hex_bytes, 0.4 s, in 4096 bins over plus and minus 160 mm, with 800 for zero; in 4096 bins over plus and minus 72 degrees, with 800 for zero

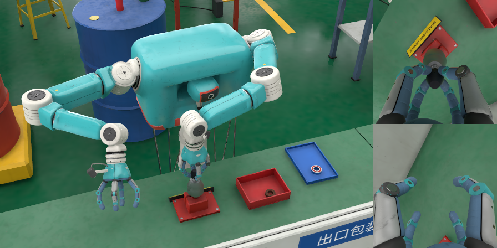R -241 1071 914, 4 75 -66, 2 66 75, 84, tips 0 -49 123, 49 0 123, 0 48 123, -48 0 123. L -10 1126 1093, 0 100 0, 96 0 27, 22, tips 0 17 122, 17 0 122, 0 -19 123, -19 0 122. Base. Camera 1304, -2 64 77, 100 4 0

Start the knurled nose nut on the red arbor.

80080080080080080056380080080080080080080080080080080080080980C89F80180180FF03800800800800800800800800800800800800800800800
